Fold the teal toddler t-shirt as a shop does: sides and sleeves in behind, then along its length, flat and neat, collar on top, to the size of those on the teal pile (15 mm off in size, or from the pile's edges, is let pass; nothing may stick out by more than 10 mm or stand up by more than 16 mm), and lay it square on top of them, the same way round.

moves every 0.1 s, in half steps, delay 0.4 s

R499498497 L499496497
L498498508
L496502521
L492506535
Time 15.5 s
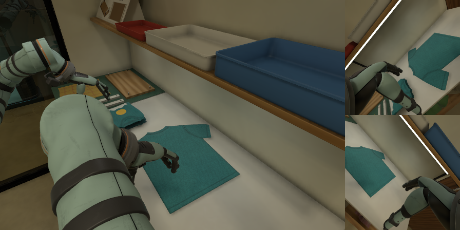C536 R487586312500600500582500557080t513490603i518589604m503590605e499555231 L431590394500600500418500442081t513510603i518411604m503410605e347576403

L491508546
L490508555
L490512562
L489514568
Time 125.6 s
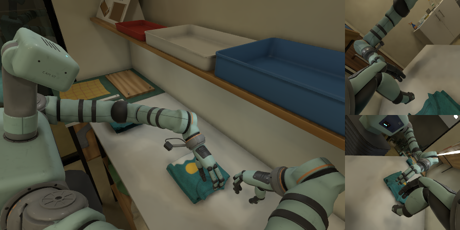C536 R547626327494599510431489571028t513519604i518559605m503560605e511588264 L526633344521594472448534578040t512487604i518435606m503434605e446613412

R490494463502494501500 L496492510498500499500
R492494471502496501500 L498492508498500499500
R495494485
R495496497
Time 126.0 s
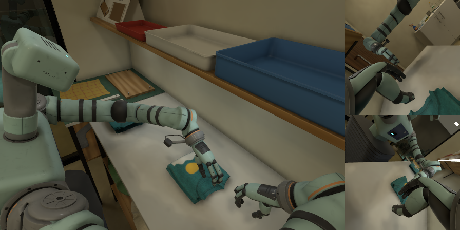C536 R545624315493599511426487567028t513519604i518559605m503560605e507584256 L526631347521593470449537578040t512487604i518435606m503434605e445613414

hold
hold
B500501500
B499509500
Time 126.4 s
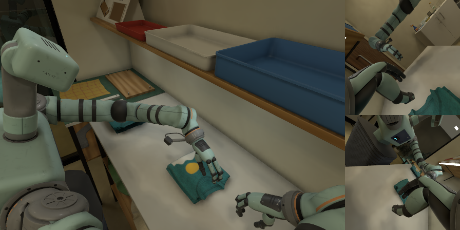C536 R544624311492599512425486565028t513519604i518559605m503560605e505584254 L527631348522593470449537578040t512487604i518435606m503434605e445614415

B496522500
B494536500
B492547500
B491553500
B491553500
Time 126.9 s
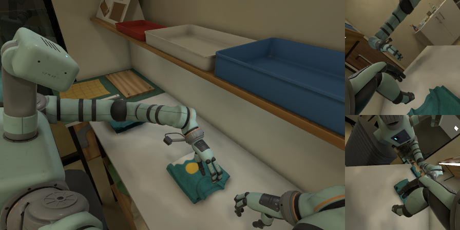C536 R543624312492599512425486565028t513519604i518559605m503560605e504584256 L525631349521593470449537578040t512487604i518435606m503434605e444613416

B492548499
B493538500
B496525500
hold
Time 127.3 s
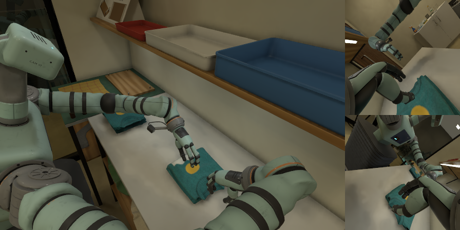C536 R525623331492599512425487565028t513519604i518559605m503560605e486584273 L507630367522593469449538578040t512487604i518435606m503434605e426614434

hold
hold
hold
hold
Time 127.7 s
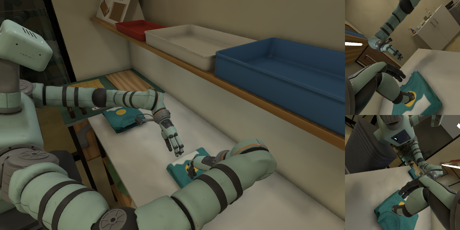C536 R516623339493599512425487565028t513519604i518559605m503560605e479584281 L499630375522593469450538578040t512487604i518435606m503434605e418613441

hold
hold
hold
hold
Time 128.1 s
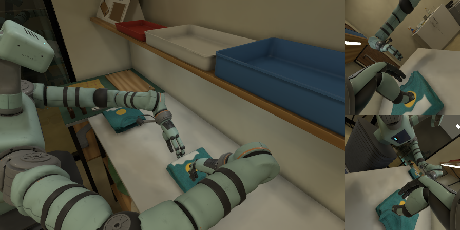C536 R517624338492599512425486565028t513519604i518559605m503560605e478584281 L500631375522593470449537578040t512487604i518435606m503434605e418613442

Le502478508
Le504454517
Le503448514
Le504450509
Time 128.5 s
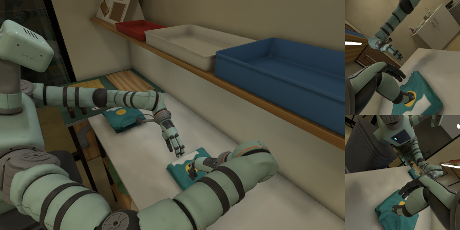C536 R517624338492599512425486565028t513519604i518559605m503560605e478584281 L500631375522593470449537578040t512487604i518435606m503434605e418614442

Le502458504
hold
hold
hold
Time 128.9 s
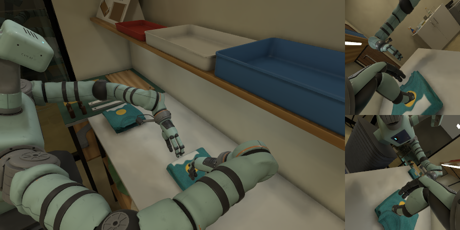C536 R517624338492599512425486565028t513519604i518559605m503560605e478584281 L500631374522593470449537578040t512487604i518435606m503434605e418602446

L496498510498500499500
L498500518497500498500
L500500523496502495500
L501502529494502494500
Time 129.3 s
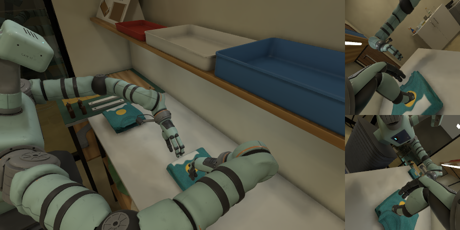C536 R517624338492599512425486565028t513519604i518559605m503560605e478584281 L500631375522593469449537578040t512487604i518435606m503434605e419599446

L502504532491500495500
L502508532491500495500
L502510532493502493500
L503512530493502493500
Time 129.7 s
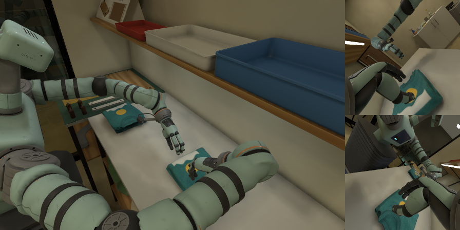C536 R517624338492599512425486565028t513519604i518559605m503560605e478584281 L500631379524591466451541577040t512487604i518435606m503434605e417603449

L504512524493502496500
L506512518493500496500
L506514513494500494500
L505518510496500495500
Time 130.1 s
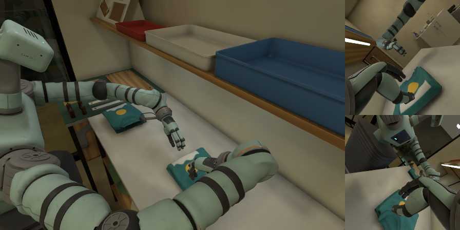C536 R517624338492599512425486565028t513519604i518559605m503560605e478584281 L502634385527588461454547575040t512487604i518435606m503434605e415609452

L506518506495500497500
L504518505
L502516504497498498500
L501516503
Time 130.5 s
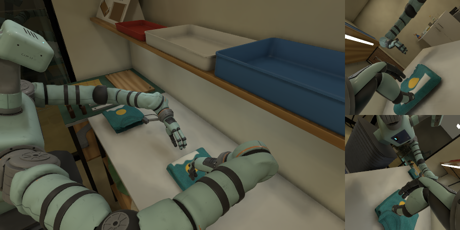C536 R517624338492599512425486565028t513519604i518559605m503560605e478584281 L504637389530585457456552573040t512487604i518435606m503434605e414615451

L499514502499500497500
L497510501e504504490
L497504501
hold
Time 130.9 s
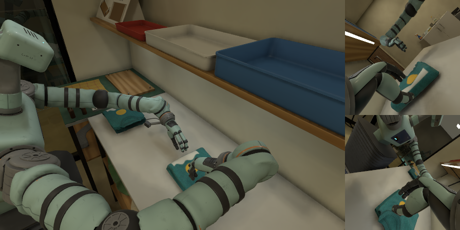C536 R517624338492599512425486565028t513519604i518559605m503560605e478584281 L505642390531584455456555571040t512487604i518435606m503434605e414619449

hold
L497500501
L498506499
L499510494
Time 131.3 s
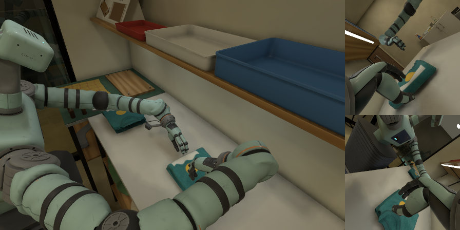C536 R517624338492599512425486565028t513519604i518559605m503560605e478584281 L506645390532583455457555571040t512487604i518435606m503434605e413620448

L501512494
L502510492
L502506489
L504502490
L502500492t500498500i500501500m500501500
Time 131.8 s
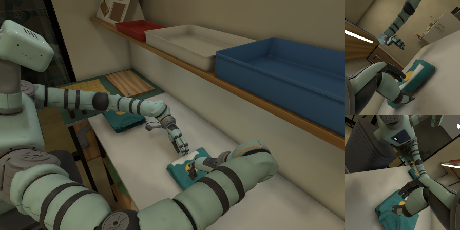C536 R517624338492599512425486565028t513519604i518559605m503560605e478584281 L506647389532583455457555571040t512487604i518435606m503434605e414622446

L500498493t500494499i500504499m500502499
L499498494t500497500i500503500m500503500
L498498496t500498500m500501500
L498498496t500495500i500503500m500502500
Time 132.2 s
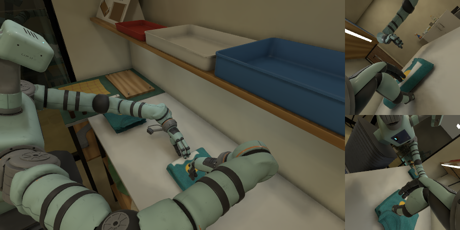C536 R517624338492599512425486565028t513519604i518559605m503560605e478584281 L508649387532583454457555571040t512487604i518435606m503434605e415622442

L499498497t500498500i500503500m500504500
L499498497t500497500i500503500m500502500
L499498497t500500501m500502500
L498498496t500497500i500504500m500505500
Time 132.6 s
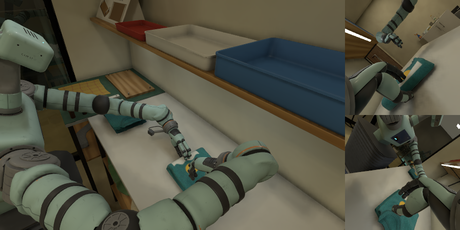C536 R517624338492599512425486565028t513519604i518559605m503560605e478584281 L508649386532583455457555571034t513483604i518437605m503436605e416622441

L498498496t500497500
L498498496i500502500m500501500
L499498497t500492498i500505499m500501499
L499498497t501488497i500508498m500503499
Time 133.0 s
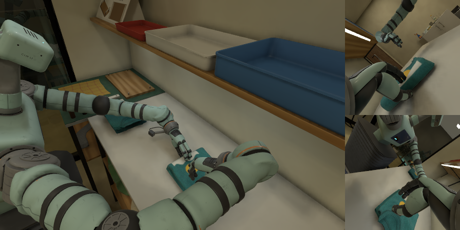C536 R517624338492599512425486565028t513519604i518559605m503560605e478584281 L509650386532583455457555571027t513480605i518441605m503439605e416622439

L498498496t501488497i500508498m500504499
L498498496i500506498
L498498496t500495499i500504499m500503500
Lt500495499i500504499
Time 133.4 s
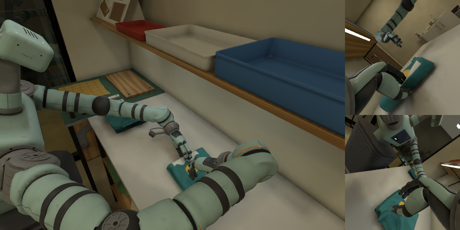C536 R517624338492599512425486565028t513519604i518559605m503560605e478584281 L510651385532583455457555571017t513474604i518446605m504443605e417622437

Lm500502499
Lt500495498i500505499m500503499
hold
Lt501495498
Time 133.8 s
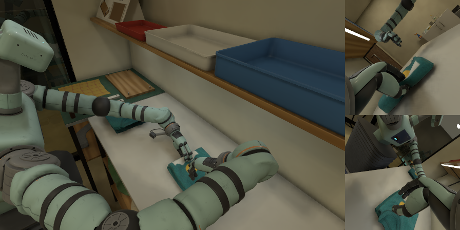C536 R517624338492599512425486565028t513519604i518559605m503560605e478584281 L511651384532583455457555571004t514466602i518451604m504447604e417622436

Li499506498
Lt501494498
Lm500502500
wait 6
L491492504499498502500
L487488506
R494496501 L483484508499496502500
L482482510501496503500t501493498
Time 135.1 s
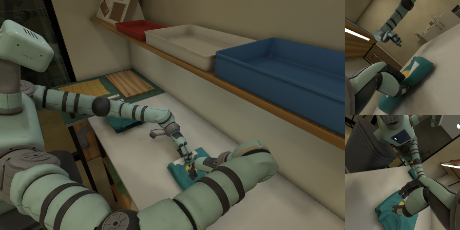C536 R517624338492599512425486565028t513519604i518559605m503560605e478584281 L511651384532583455457555571002t513465602i517452604m503450604e417622436

R494496501500502500500 L481482512500496504500
R494496501 L480482513500494504500i500506498m500502499
R494496501 L477482514500494504500
R493496503 L476482516500494504500i500507498e491484534
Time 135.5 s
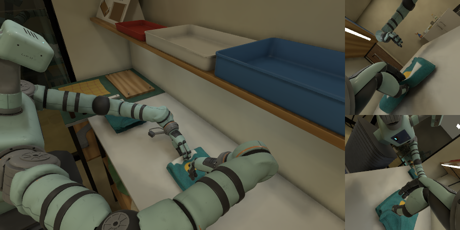C536 R517624338492599512425486565028t513519604i518559605m503560605e478584281 L509650385532583455455555570002t513465602i517452604m503450604e416622441

R492496505 L474480515501494506500
R492496505500502500500 L473480516501494506500
R491496504 L470482519500494507500t501492497m500503499
R491496504498502499500 L469484521500494507500
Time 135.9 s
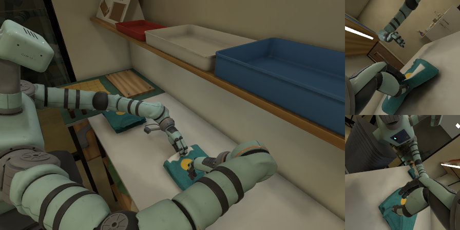C536 R517624338492599512426486566028t513519604i518559605m503560605e478583281 L505647388531585456450553568002t513465602i518452604m503450604e413621449

R491496506498502499500 L467484519500492507500
R490496508499502502500 L464484520500492507500
R489496507 L461484521501492506500
R488496509500502500500 L460486522501492506500
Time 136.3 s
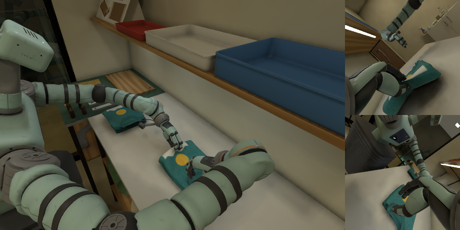C536 R516623339492599512427486567028t513519604i518559605m503560605e478583280 L500643392529586459444551566002t513465603i518452604m503450604e410615458

R487494513 L460484522501496506500
R483496516500502500500 L460484522503498507500
R481496519500502500500 L460486522e477472526
R480496521500504500500 L460486522503500502500
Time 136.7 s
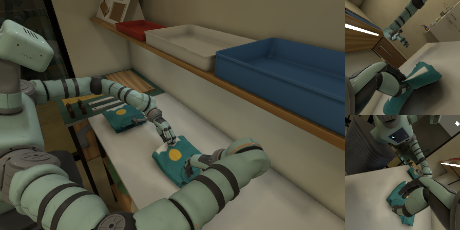C536 R514623341492599511428486568028t513519604i518559605m503560605e477583280 L492641397528588461437547561002t513465603i518452604m503451604e403606469

R479496522 L460486522503502502500
R478496524500502500500 L460488522503504502500
R476496527500502500500 L462488524503504502500
R475496529502504501500 L461490525503504502500
